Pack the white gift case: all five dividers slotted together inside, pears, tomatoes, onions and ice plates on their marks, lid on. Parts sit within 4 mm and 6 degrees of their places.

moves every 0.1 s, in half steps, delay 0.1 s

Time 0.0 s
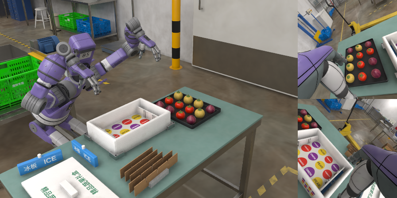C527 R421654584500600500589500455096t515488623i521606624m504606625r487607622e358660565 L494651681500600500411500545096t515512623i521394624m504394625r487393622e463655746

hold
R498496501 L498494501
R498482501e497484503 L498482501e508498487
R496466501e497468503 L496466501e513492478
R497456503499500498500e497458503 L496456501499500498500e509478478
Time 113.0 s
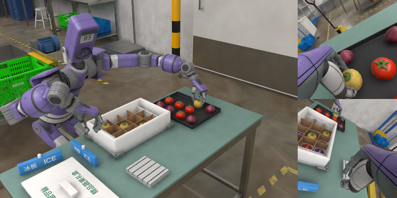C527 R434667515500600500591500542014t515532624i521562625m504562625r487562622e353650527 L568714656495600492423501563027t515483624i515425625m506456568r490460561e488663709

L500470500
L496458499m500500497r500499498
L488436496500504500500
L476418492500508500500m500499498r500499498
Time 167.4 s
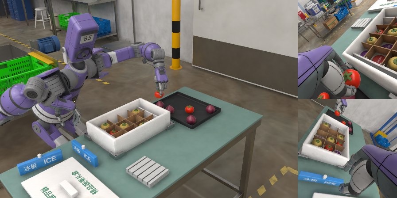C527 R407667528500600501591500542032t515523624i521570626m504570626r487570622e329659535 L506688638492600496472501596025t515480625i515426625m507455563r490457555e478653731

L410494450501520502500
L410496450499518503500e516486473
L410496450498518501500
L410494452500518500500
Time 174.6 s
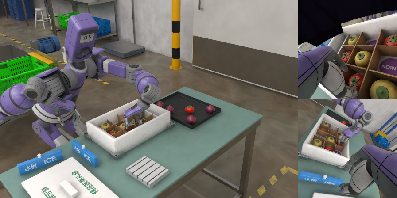C527 R407667528500600501591500542032t515523624i521570626m504570626r487570622e329659536 L472705574500600497600500505029t515484625i515423625m507457574r490459566e474659641

L503526501
hold
Lt499501499
Lt500501499
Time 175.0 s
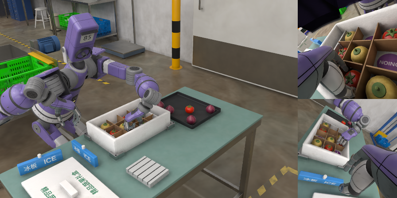C527 R407667528500600501591500542032t515523624i521570626m504570626r487570622e329659536 L473710574500600496600500505028t515483625i515423625m507457574r490459566e474662641

hold
Lt499503500
hold
Lt499499500i500503500
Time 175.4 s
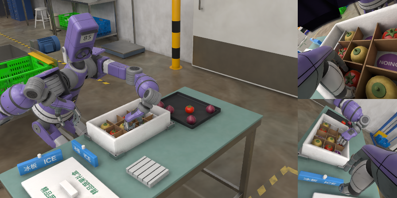C527 R407667528500600501591500542032t515523624i521570626m504570626r487570622e329659536 L473711574500600496600500505028t515482624i515423625m507457574r490459566e474662641

Lt500496500i500505500
Lt500496500i500505500
L500502500t500496500i500505500
Lt500497500i500505500
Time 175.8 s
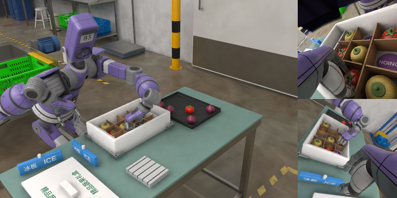C527 R407667528500600501591500542032t515523624i521570626m504570626r487570622e329659536 L473711574500600496600500505022t515479624i515428625m507457574r490459566e474662641

Lt500501500i500501500
L500500500t500497499i501504499
Lt500493499i501507499m500500497r500500497
Li501506499
Li501506499m500500497r500500497
Lt501493499i501507498m500500497r500500497
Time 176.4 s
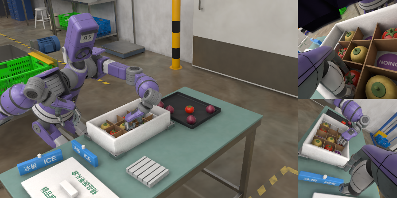C527 R407667528500600501591500542032t515523624i521570626m504570626r487570622e329659536 L473711574500600496600500505019t515478624i515430625m507457572r490459563e474662641

L497500499m500500497
Li500507499m500500497r500499497
L497500497i500506499m500500497
L497500497
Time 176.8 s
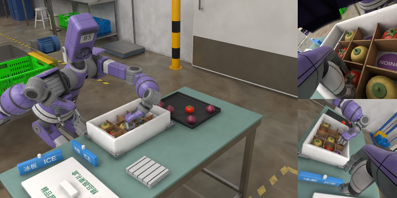C527 R407667528500600501591500542032t515523624i521570626m504570626r487570622e329659536 L472711574500600497600500505019t515477624i515431625m507457568r490459560e474662641

L497502499
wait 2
L500500500t500495499i501505499m500499500
Lt500498500i500502500
L500498500t500501500i500499500m500501500
Lt500502500i500499500m500501500
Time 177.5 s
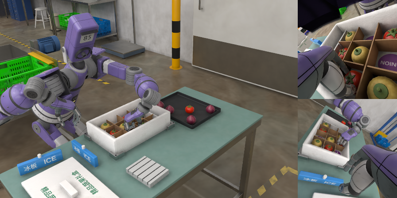C527 R407667528500600501591500542032t515523624i521570626m504570626r487570622e329659536 L472711574500600497600500505019t516477624i515431625m507456566r490458559e473662641

L500494500t500502500i500498500
L500488500t500503500i500497500
L500474500t500504500i500494500m500500502r500501502
L498460501m500500505r500501504
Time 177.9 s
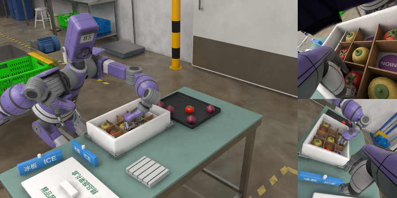C527 R407667528500600501591500542032t515523624i521570626m504570626r487570622e329659536 L472709573500600496600500505022t515480624i515428625m507457566r490458559e473661641

L489442500502500499500m500500506r500501505e500464500
L472434499504500501500t500501500i500498500m499499505r500500504
L442462500510498503500i500499500r500500503
L417498500514498503500t500501500m500499502
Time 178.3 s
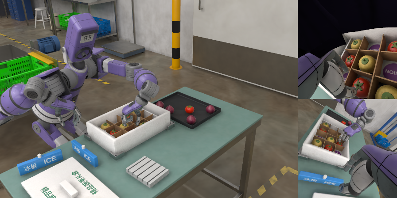C527 R407667528500600501591500542032t515523624i521570626m504570626r487570622e329659536 L469698574500600498600500505028t515483624i515423625m506457572r490460564e473655641

L413516502514498503500m500500501
L428518501510498505500m500500501e497508492
L447516500508500504500
L464510500505500502500
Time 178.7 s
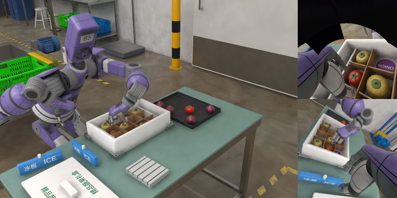C527 R407667528500600501591500542032t515523624i521570626m504570626r487570622e329659535 L452699574498600507600502506029t515483624i515423625m506456574r490460566e473657640

L480504499
L494502500501500502500
hold
hold
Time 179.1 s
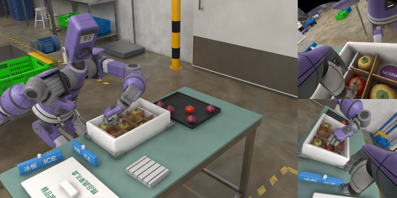C527 R407667528500600501591500542032t515523624i521570626m504570626r487570622e329659535 L447700574497599510600503506029t515483624i515423625m506456574r490460566e472657639

L500516500
L500532500
L500538500
L500536500
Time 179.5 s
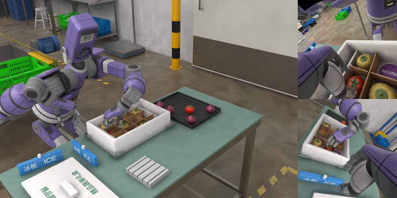C527 R407667528500600501591500542032t515523624i521570626m504570626r487570622e329659535 L447703574496599510600503506029t515484624i515423625m506456574r490460566e473660639

L500532500
L500524500
L500512500
L503508501
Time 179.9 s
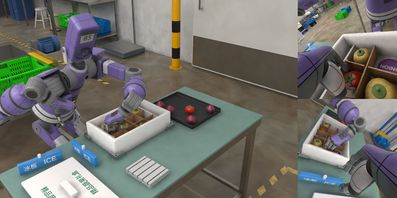C527 R407667528500600501591500542032t515523624i521570626m504570626r487570622e329659535 L447710574496599510600503506029t516483624i515423625m506456574r490460566e472663639

hold
hold
Lt499502501
L502504499t499503501i500499500
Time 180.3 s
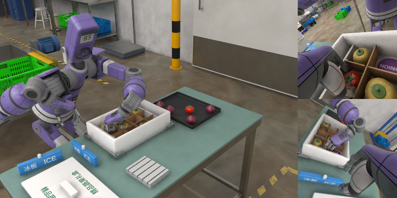C527 R407667528500600501591500542032t515523624i521570626m504570626r487570622e329659535 L447710574497599510600503506027t516482624i515423625m506456574r490460566e472664640

hold
Lt499503500
Lt499497500i500502500
Lt500494500i500504500
Li500504500
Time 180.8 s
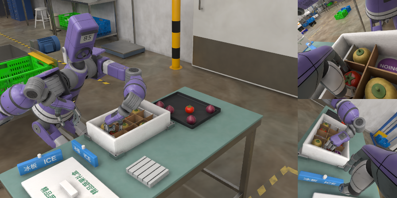C527 R407667528500600501591500542032t515523624i521570626m504570626r487570622e329659535 L447711574497599510600503506026t515481625i515424625m506456574r490460566e472664640

Lt500500499i500504500
L500500500500500500500t500497499i500502500
Lt500492498i501506499m500500498r500500499
Lm500500497r500500497
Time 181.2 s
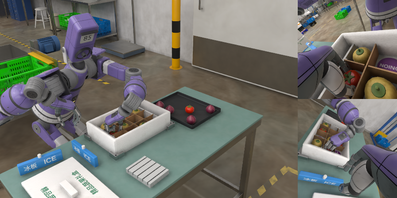C527 R407667528500600501591500542032t515523624i521570626m504570626r487570622e329659535 L447711574496599510600503506023t516479624i515427625m506456574r490460566e472664640

L500500500t500495499i500504499m500500497
Lm500500497r500500497
L498500501m500500497r500500497
Lm500500497r500499498
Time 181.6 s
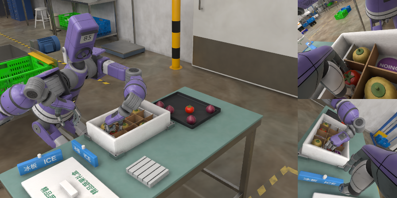C527 R407667528500600501591500542032t515523624i521570626m504570626r487570622e329659535 L447711574496599510600503506021t515478624i515427625m506456570r490460562e472664640

L496500501i500505500r500499498
Lt500495500m500500498
hold
Lt500493499i501506499
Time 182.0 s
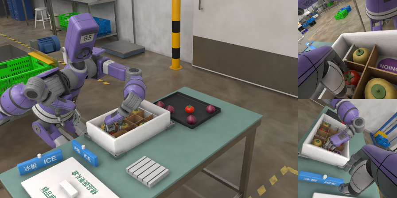C527 R407667528500600501591500542032t515523624i521570626m504570626r487570622e329659535 L447711574496599510600503506021t515478624i515427626m506456567r490459560e473664640

Lr500500499
hold
Lt500495499i501504499
Lt500498500i500502500
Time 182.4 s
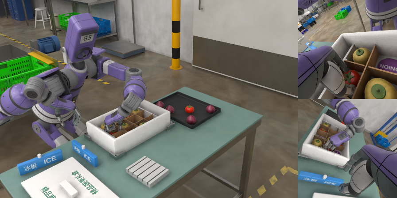C527 R407667528500600501591500542032t515523624i521570626m504570626r487570622e329659535 L447711574496599510600503506021t515477624i515427625m506456567r490459559e473664640

L500498500t500501500i500499500r500500501
Lt500502500i500499500
L500498500t500502500i500498500
L500494500t500503500i500498500
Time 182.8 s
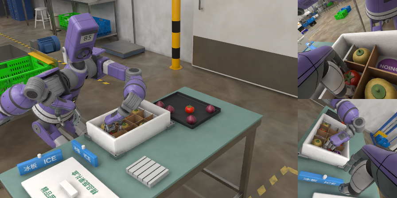C527 R407667528500600501591500542032t515523624i521570626m504570626r487570622e329659535 L447711574496599510600503506023t515479624i515426625m506456567r490459559e473664640

L500488500t500504500i500496500
L500476500i500497500m500500502r500501502e501480504
L503462503500496500500i500499500m500500505r500501504
L513442508500490500500t500501500m500500506r500501505
